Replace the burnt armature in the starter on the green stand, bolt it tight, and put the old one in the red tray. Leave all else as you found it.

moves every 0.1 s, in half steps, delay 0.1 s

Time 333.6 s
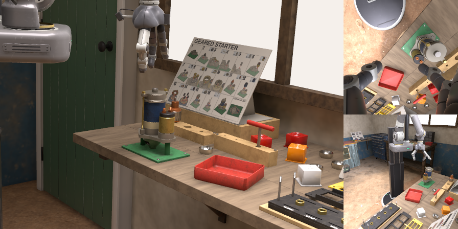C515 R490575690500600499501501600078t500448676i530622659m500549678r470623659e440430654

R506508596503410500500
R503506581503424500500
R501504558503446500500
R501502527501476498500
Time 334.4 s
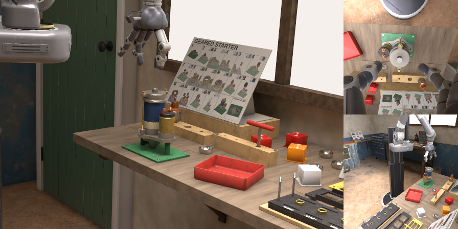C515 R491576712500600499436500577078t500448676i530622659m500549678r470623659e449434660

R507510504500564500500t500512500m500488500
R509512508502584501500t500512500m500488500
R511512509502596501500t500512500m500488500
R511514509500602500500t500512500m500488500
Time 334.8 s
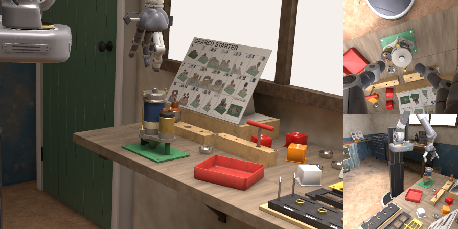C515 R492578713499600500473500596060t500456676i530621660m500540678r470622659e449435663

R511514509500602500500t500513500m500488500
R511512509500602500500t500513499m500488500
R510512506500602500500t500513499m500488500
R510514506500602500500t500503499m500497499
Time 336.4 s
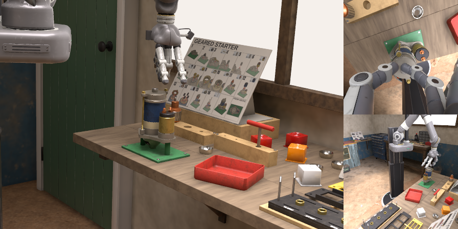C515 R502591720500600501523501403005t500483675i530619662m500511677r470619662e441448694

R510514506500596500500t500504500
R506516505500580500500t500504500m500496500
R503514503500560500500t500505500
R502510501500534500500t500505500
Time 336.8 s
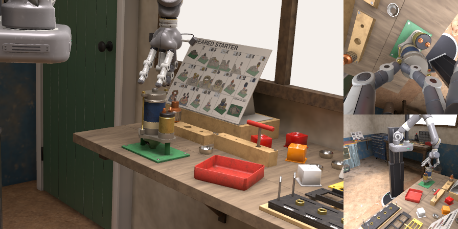C515 R504594722499600501448500414000t500487676i530619662m500508678r470624658e436456705

R500510500t500504498i500505496m500492497r500499500
R500514500t500503498i500501499m500493497r500496503
R501516498i500499500r500495504
R500512500t500505498m500491496r500493505
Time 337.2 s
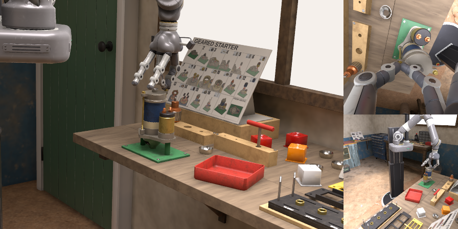C515 R504597722499600501440500420000t500488676i530619662m500507678r470622659e437457706

Rr500494505
Rr500495504
Ri500505496
R500508500500492500500
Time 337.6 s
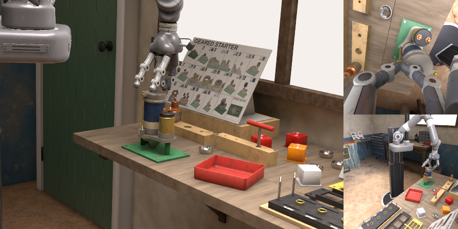C515 R504597722500600501440500420000t500488675i530613666m500507678r470615664e437457706

R501508498500454500500
R503508497498412499500
R504508498498394499500
R503508500500390500500
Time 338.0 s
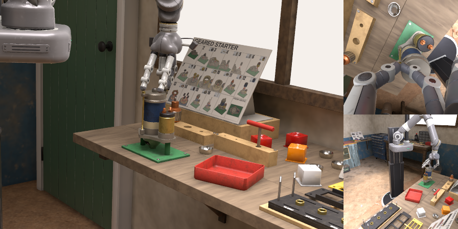C515 R504597722500600501471501404000t500489675i530615665m500507677r470615665e440455703

R503508500500388500500
R503508500500388500500
R502508501500390500500
R500508500500392500500
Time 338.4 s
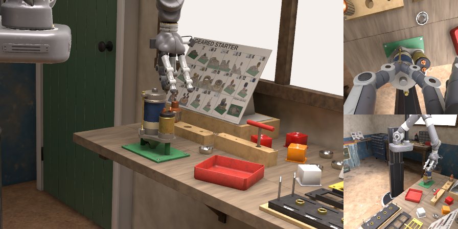C515 R505597722500600501552500415000t500489675i530615665m500507677r470615665e448452695

R500508500500390500500
R500508500498390499500
R500508500498392499500
R500508500500392500500
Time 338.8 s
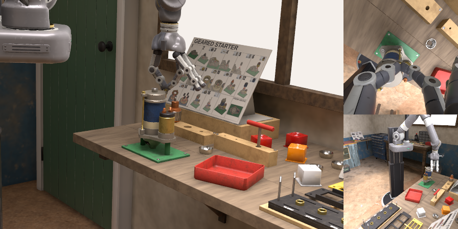C515 R505597722501600501598500482000t500489675i530615665m500507677r470615665e454450688

R500508500500390500500
R498508499500390500500
R498508499498390499500
R498508499498390499500
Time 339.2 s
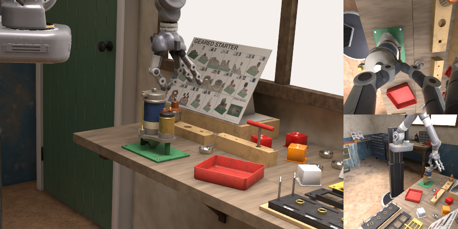C515 R505597723500600501573499568000t500489675i530615665m500507678r470615665e462449679

R498508499500390500500
R500508497499390502500
R500508497498390499500
R500508497498390499500
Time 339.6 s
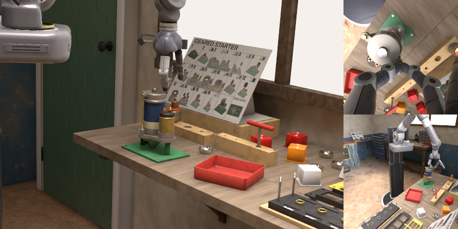C515 R504597723500600501497499600000t500489675i530615665m500507678r470615665e468450672

R500508497500390500500
R500508497500392500500
R500508497500392500500
R500508497498390499500e524512478
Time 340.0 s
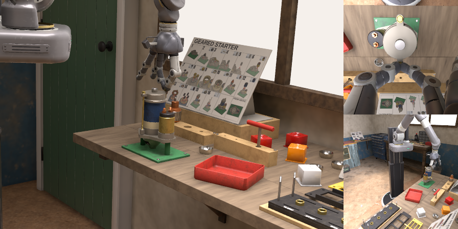C515 R504597723500600501431500573000t500489675i530615665m500507678r470615665e472452667

R501508496498390499500e524512478
R501508496500390500500e526516475
R503508497500390500500e527518473
R503508497500400500500
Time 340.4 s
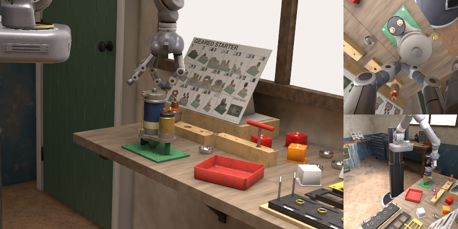C515 R504597722500600501401500487000t500489675i530615665m500507678r470615665e478455660

R501508498500438500500
R501508498500478500500
hold
hold
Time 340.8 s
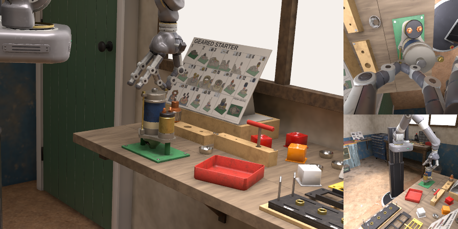C515 R504597722500600501413501451000t500489675i530615665m500507678r470615665e480456658

hold
R500500500
R500492500500506500500
R500492500500546500500
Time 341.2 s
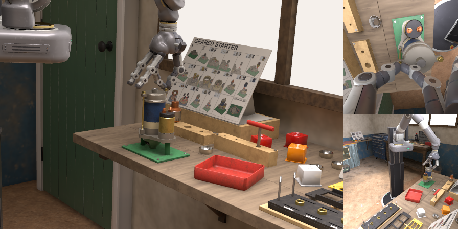C515 R504596722500600501412500453000t500489675i530615665m500507678r470615665e480455657

R500496500499588502500
R500500503499604502500t500506498i500503498m500490496r500498501
R503500503500608500500i500502498m500489495r500497502
R503500500500608500500t500507497i500501499m500488495r500496503
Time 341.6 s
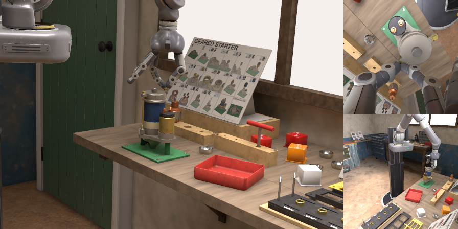C515 R504596722500600501403500526000t500489676i530617664m500507678r470613666e475453663

R500498500500608500500t500508497i500499501m500486494r500496503
R500498500500608500500t500509496i500495504r500496503
R500500500500606500500t500507497i500492506m500489495r500493505
R502500501502606501500t500502499i500495504m500495498r500493504
